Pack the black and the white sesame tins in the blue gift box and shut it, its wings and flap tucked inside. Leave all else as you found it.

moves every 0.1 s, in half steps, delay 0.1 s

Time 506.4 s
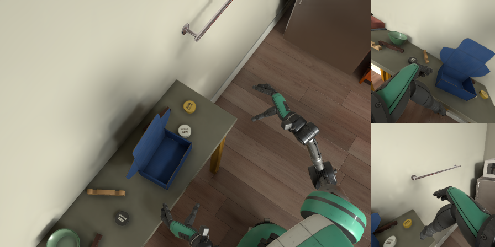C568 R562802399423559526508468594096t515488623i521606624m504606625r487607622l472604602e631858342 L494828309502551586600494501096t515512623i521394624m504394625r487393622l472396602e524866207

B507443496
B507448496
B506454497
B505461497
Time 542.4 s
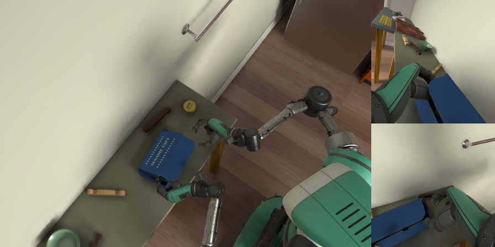C568 R507822370431569478461490592044t515518624i524576625m506576625r490540566l478539559e619814403 L473838333433540563568500573000t515460625i523445625m507446625r490458559l478459553e516846241

R482476481512474479500t500496500i500504500m500504500
R479478481512474479500t500499500i500501500m501500500
R476480482512472479500t500496500i500504500m500504500
R475482481512472479500t500499500i500501500m500501500
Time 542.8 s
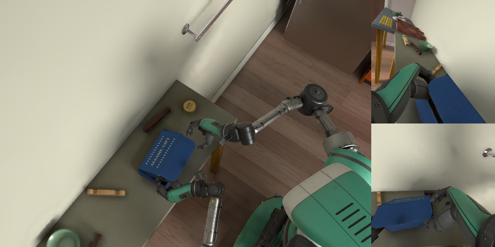C568 R503817365451583472440491580049t515515624i524579625m506579625r490540566l478539559e610807401 L473838333433541562568500573000t515460625i523445625m507446625r490458560l479459554e517846242

R471484478512474479500t500496500i500503500m500504500
R468486476510474478500t500499500i500500501m500500501
R460492473510474478500t500497500i500502500m500502500
R451498472512474479500e439468462
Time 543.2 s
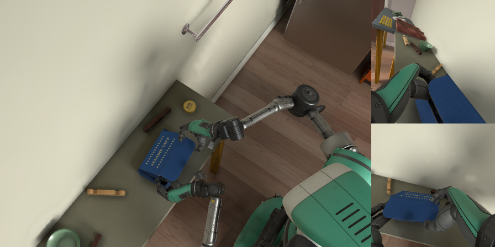C568 R498814360469591471426496567054t514512624i524582625m506582625r490540566l478539559e602803397 L473838333433541562568500573000t515460625i523445625m507446625r490458560l479459554e517846242

R444504469513476480500 Lt500498500i500502500
R441510470512476482500i500501500m500501500 Lt500501500i500499500m500499500
R455522477507482486500
R477532492 Lt500502500i500498500m500498500
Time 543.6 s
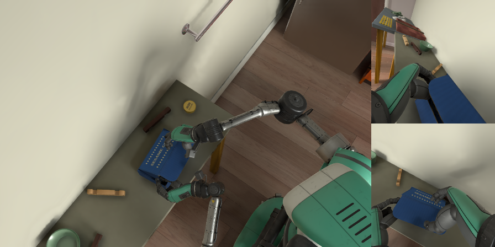C568 R486816353491597476413505550057t514511624i524583625m506583625r490540566l478539559e585797385 L473838332433541562568500573001t515461625i524444626m507446625r490458560l479459554e517846242

R492528502 Lt500503500i500498500m500497500
Lt500504500i500496500m500496500
R500502500502500501500 Lt500509499i500490499m500491500r500500502l500500502
Lt500513499i500485499m500487500r500502503l500502503
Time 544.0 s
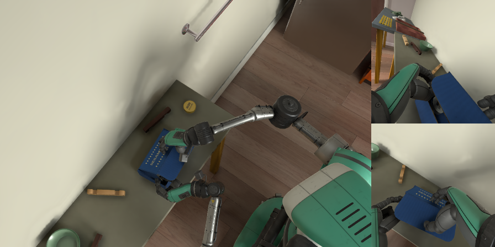C568 R484821353493597476413506548058t515510624i524583625m506583625r490540566l478539559e585799384 L473838333433541562568500573008t515464625i523441626m507442625r490458560l479459554e517846242

Rt501500500 Lt500511500i500488500r500502504
Li500495500r500502503l500502503
R502498501 L510496492r500500502l500500502e505510496
L524494478r500500502e515522488
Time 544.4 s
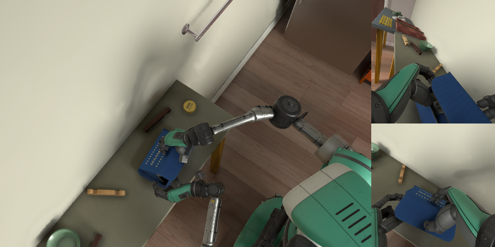C568 R484821353493597477413505548058t515510624i524583625m506583625r490540566l478539559e585799384 L473838333433541562568500573032t515476624i524428625m507431625r490460564l479461557e517846242

L534490463l500500501e526530479
L537484452i500501501e532534473
L517478446500504500500e523520458
L487470443497510501500t500499500i500499501e505494436
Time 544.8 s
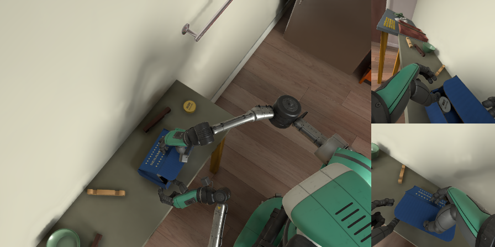C568 R484821353493597477413505548058t516510624i524583625m506583625r490540566l478539559e585799384 L480836324434541563569500573032t515477625i523429625m507430625r490460565l478461559e523853235

Rt499500500 L462470460494520498500i500501500e490474433
L446476490492528497500m500501501e485468447
L439480512491532496500e481466463
L439482522491534496500t500499500i500502500m500500501e481466475
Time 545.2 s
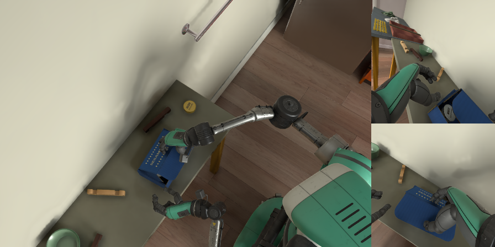C568 R484821353493597477413505548058t515510624i524583625m506583625r490540566l478539559e585799384 L473831318443544569578502563031t515476625i523430626m507430625r490460565l478461559e521848225

L440486525491536496500m500501500e481468482
L441486528491536496500e481468489
L444488530491534496500e480470501
L449492533492534494500t500499500m500501500e479472510
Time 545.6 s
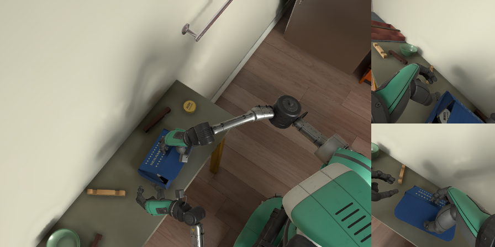C568 R484821353493597477413505548058t515510624i524583625m506583625r490540566l478539559e585799384 L459828325467553578593503537029t515475625i523432626m507431626r490460565l478461559e515840221

L454500539492534494500e479476517
L458504544491534496500i500501500
L465508549492534497500
L470514555492536497500t500499500m500501500
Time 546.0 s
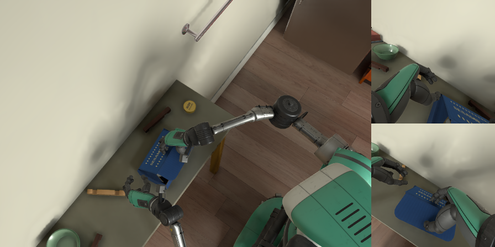C568 R484821353493597477413505548058t515510624i524583625m506583625r490540566l478539559e585799384 L450828334490559580599501512027t515474625i523432626m507432626r490460565l478461559e511835227

L477518559491534496500
L483522565491534496500
L488528569491534496500
L491532571491534496500
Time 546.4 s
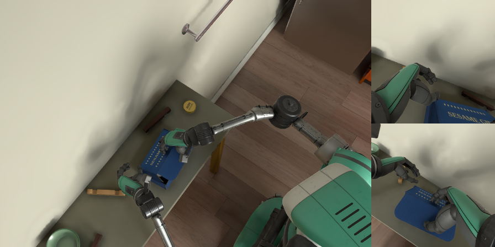C568 R484821353493597477413505548058t515510624i524583625m506583625r490540566l478539559e585799384 L446833346512564576599498485026t515474625i523433626m507433626r490460565l478461559e507831239

L491532574491534496500
L493532575489534498500t500499500i500501500m500501500
L502536576489532498500
L513538571492526497500
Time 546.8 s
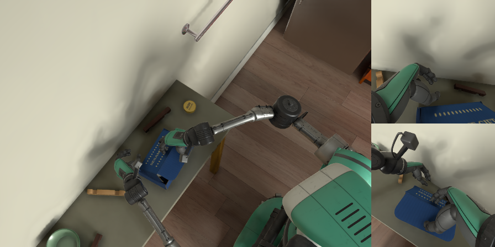C568 R484821353493597477413505548058t515510624i524583625m506583625r490540566l478539559e585799384 L445840361533568565592494461025t515473625i523433626m507433626r490460565l478461559e507824260

L523534559494516498500
Rt501500500 L529530543
L524520526
hold
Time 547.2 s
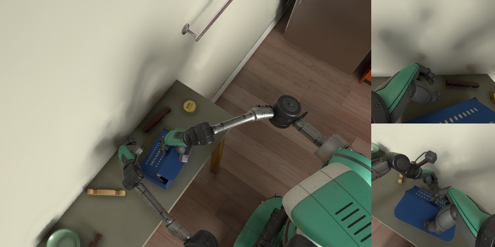C568 R484821353493597477413505548058t515510624i524583625m506583625r490540566l478539559e585799384 L450846372540570559587491452024t515473625i523434626m507434626r490460565l478461559e510821270

hold
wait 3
Rt499500500
R499500497
hold
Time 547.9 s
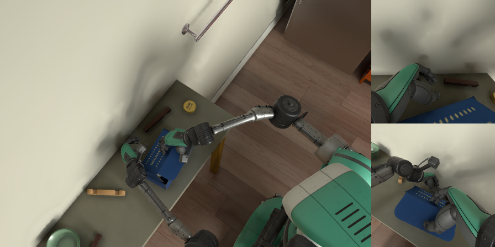C568 R484821353493597477413505548058t516510624i524583625m506583625r490540566l478539559e585799384 L451847373539570559587491452024t515473625i523434626m507434626r490460565l478461559e510822270

R501498498
hold
hold
hold
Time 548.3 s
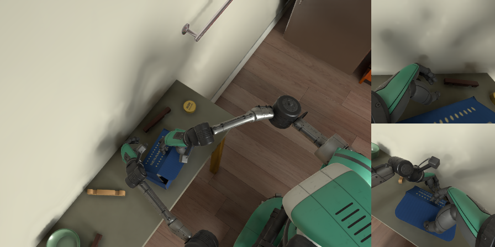C568 R484821353493597477413505548058t515510624i524583625m506583625r490540566l478539559e584799384 L451847373539570559587491452024t515473625i523434626m507434626r490460565l478461559e510822270

R501502498507500514500 L513498494
R500504500515500527500 L523498491500502500500
R503506499517500533500 L517500492
R504508498517500533500e531514526 L507498497
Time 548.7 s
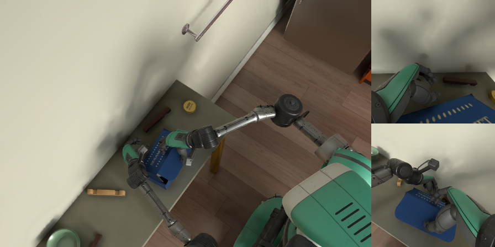C568 R484821353480597484413490548058t515510624i524583625m506583625r490540566l478539559e589801388 L454847372540570559587491452024t515473625i523434626m507434626r490460565l478461559e510825266

R503512499518500534500
R503514499518500534500t500501500
R504516498518500534500
R502514497518500534500t500501500
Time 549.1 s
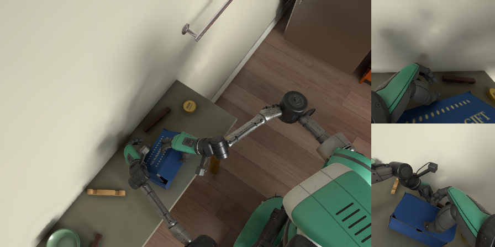C568 R483823353456590497419462545058t515510624i524583625m506583625r490540566l478539559e594806393 L454847372540570559587491452024t515473625i523434626m507434626r490460565l478461559e510825266

R501516498519500532500t500506500i500497500m500497500r500500499l501500499
R501516498518500531500r500500497l501501498
R500516500518500534500l501500497e514532504
R499516502518500534500t501505500i500497500m500497500r500500497
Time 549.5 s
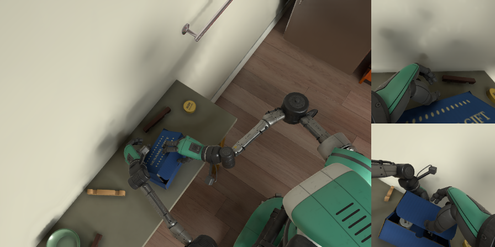C568 R483825353438578507429441539053t515513624i524581625m506581625r490540565l479539558e597812394 L454847372540570559587491451024t515473625i523434626m507434626r490460565l478461559e510825266

R496514502518500534500i500497500r500500497l500500498
R498516503518500531500t500501500m500497500r500500503l500500503
R507524497513500523500t500501500m500499500r500500503
R513530494506502513500t500504500i500498500m500498500r500501501l500500501
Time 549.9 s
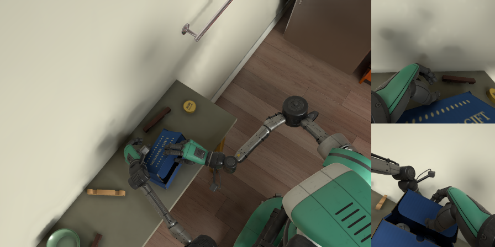C568 R483827353421559516446421529045t515518624i524578625m506578625r490540563l479539556e600819394 L454847372540570559587491451024t515473625i523434626m507434626r490460565l478461559e510825266

R512530496496502495500r500500497l500501498e504508501
R508524498488500478500i500497500m500497500e499486504
R507518497484500470500t500504500i500497500r500500497l500500498e498480503
R509518494486500471500l500500498e496484502
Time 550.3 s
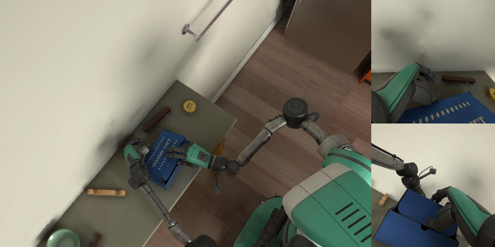C568 R486834352424563514443424531042t515520624i524577625m506577625r490540563l478540557e601820394 L454847372540570559587491451024t515473625i523434626m507434626r490460565l478461559e510825266

R512518493488500478500t500500499i500499500m500499500r500501500l501500500e499490502
R514520493491500484500t500496500i500501500m500500499r500500502l500500502e501496503
R512522493495500489500t500490500i500506500m500505500l501498503
R512530493497500493500t500495501i500502500m500500499r500500502l500499503
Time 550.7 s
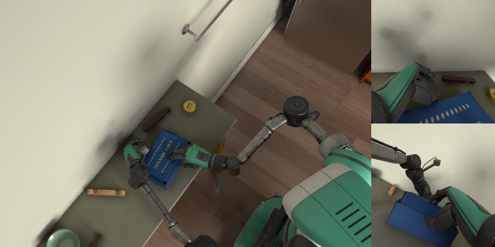C568 R488837351433574509433436537041t515521624i524576625m506578626r490540562l479540556e601819394 L454847372540570559587491451024t515473625i523434626m507434626r490460565l478461559e510825266

R509528494498500496500t500493500i500505500m500503500r500500502l500500502
R505526496r500500502
R503522499r500500502
R501518498
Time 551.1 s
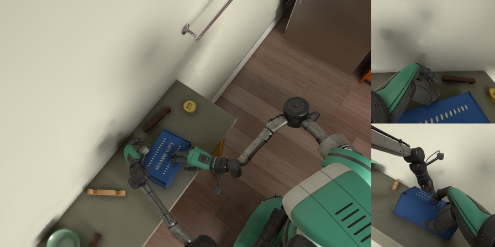C568 R490844349436577508431438538055t515512624i524581626m507583625r490540565l478539559e602822394 L454847372540570559587491451024t515473625i523434626m507434626r490460565l478461559e510825266

R500512500
R500504500
Rm499497500
hold
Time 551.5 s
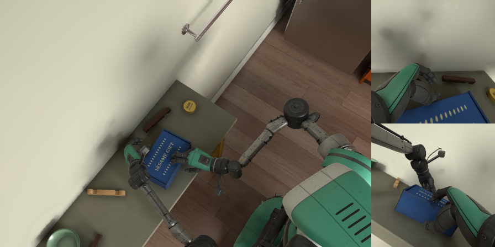C568 R490846349436576508431438538057t515511624i524582625m506585625r490540566l478539559e602823394 L454847372540570559587491451024t515473625i523434626m507434626r490460565l478461559e510825266

Rm499496500
Rm499495500
L499500502
Rm500494500 L497500501
hold
Rm500493500
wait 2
R503484499m499493499 L489484498
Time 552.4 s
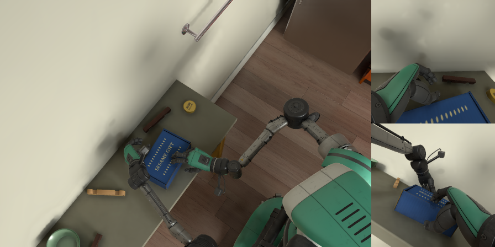C568 R490846349436576508431438538057t515511624i524582625m506584626r490540566l478539559e602823394 L454847372540570559587491451024t515473625i523434626m507434626r490460565l478461559e510825266

R508462498t500498500i500503500m499495499e500478507 L477466492t500502500i500498500m500498500
R513440509m500501500e507466514 L475454481t500503500i500497500m500497500
R518432524i500502500m501505500e518464519 L478454468t500502500i500498500m500498500
R519438539t500495501i500504500m501509501e530466523 L484462463t500505500i500495500m500495500
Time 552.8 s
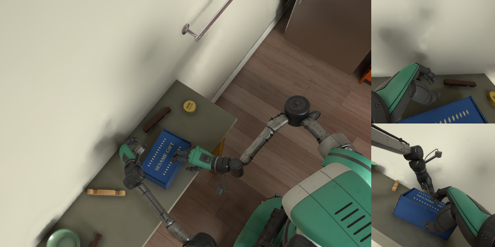C568 R492839350436576508431438538056t515510624i524584626m506579625r490540566l478539559e603819395 L450841370540570559587491451027t515474625i523432626m507432626r490460565l478461559e508821267

R520446549t500498500i500501500m500504500e539468524 L490472462t500501500i500499500m500499500
R521446558t500494500i500506500m500508500e547470524 L492478461t500506500i500494500m500494500
R523444563t500498500i500502500m500503500e552468523 L492476458t500501500i500499500m500499500
R525440567t500492500i500508500m500508500e553466521 L493474457t500507500i500494500m500494500
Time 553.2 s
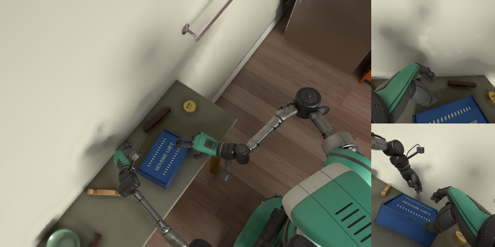C568 R496826360436577508431438538065t515507624i524587626m506587625r490540566l478539559e611812401 L447835361540570559587491452033t515477625i523429626m507429626r490460565l478461559e506820261

R525438567t500498500i500502500m500502500e554468517 L494472455t500501500i500500499m500499500e490496462
R523450556t500494500i500506500m500506500e547474512 L493474450t500506500i500494500m500494500
R515462542t500495500i500504500m500504500 L491466446t500501500i500499500m500499500
R509480523m500504500 L491464438t500506500i500493500m500494500
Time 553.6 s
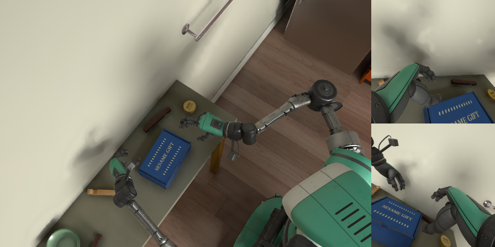C568 R501814374436576507431438538076t515501624i524593626m506593625r490540566l478539559e622805405 L445829351540570559587491452042t515482625i523425625m507425626r490460565l478461559e504819253

Rt500498500 L489464435t500501500i500499500m500499500
L489468442t500507500i500494500m500494500
L493474457t500510500i500490500m500490500
L497484476
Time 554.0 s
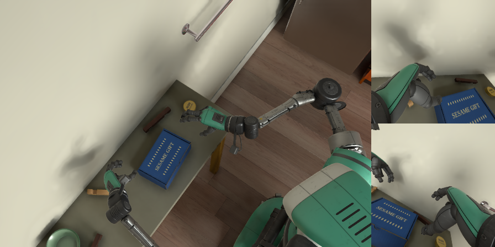C568 R503811377436577507431439538085t515497624i524596626m506596625r490540566l478539559e625804405 L443822338540570559587491452051t515486625i524420626m507420626r490460565l478461559e503818244

hold
hold
hold
hold
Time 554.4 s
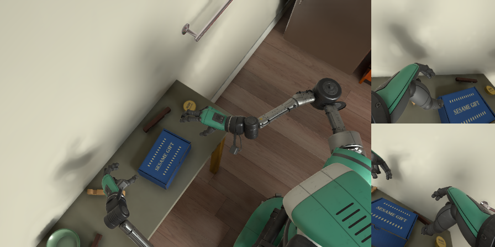C568 R503811377436576508431438538085t515497624i524596626m506596625r490540566l478539559e624804405 L442820335540570559587491452069t515495625i524411626m507411626r490460565l478461559e503818243

L500498500
hold
hold
hold
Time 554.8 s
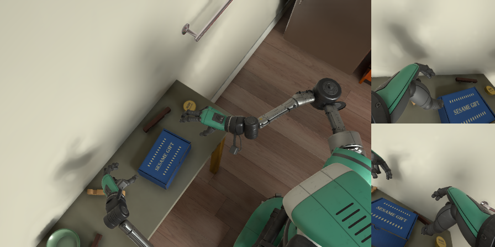C568 R503811377436576508431438538085t515497624i524596626m506596625r490540566l478539559e624804405 L442820335540570559587491452070t515495625i524411626m507411626r490460565l478461559e503817243

hold
hold
hold
hold
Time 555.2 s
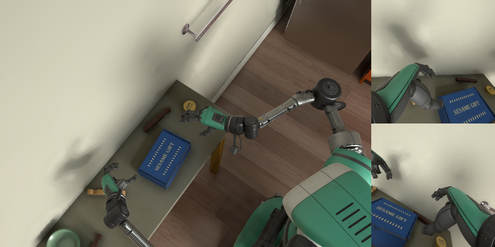C568 R503811377436577508431438538085t515497624i524596626m506596625r490540566l478539559e624804405 L442820335540570559587491452070t515495625i524411626m507411626r490460565l478461559e503817243

done
